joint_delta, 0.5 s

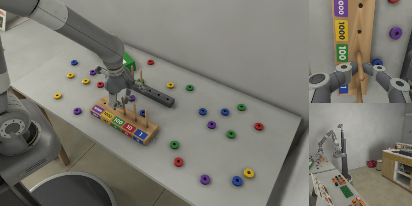R joints -2 6 -11 132 -6 43 -39, 447 -51 115, 8 2 -100, 96 25 8, 4, tips 0 -16 175, 30 97 176, 0 12 177, -30 97 176. Torso joints 694. Base. Camera 94 -692 880, 43 53 -73, 77 -64 -2

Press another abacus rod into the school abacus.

R500499500500500500500504t500498500i500500500m500503500r500500500
